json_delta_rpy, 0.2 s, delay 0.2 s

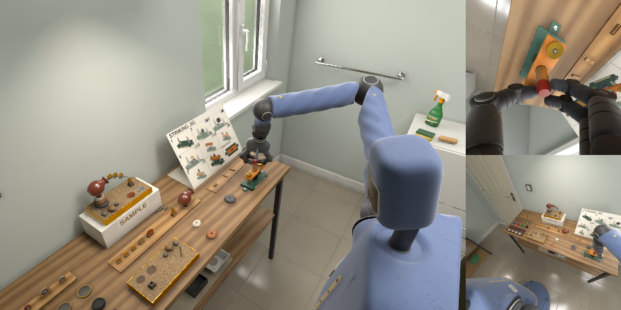R 686 -535 115, 22 -25 -94, 92 38 11, 13, tips 0 -20 159, 15 19 161, -15 12 159. Base. Camera 120 515 995, 45 -68 -58, -83 -55 0

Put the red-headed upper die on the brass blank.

{"arm": {"position": {"x": -0.6, "y": 0.1, "z": -9.2}, "grip": 0.00, "middle": {"middle_x": 0.0, "middle_y": -1.2, "middle_z": 0.1}}}
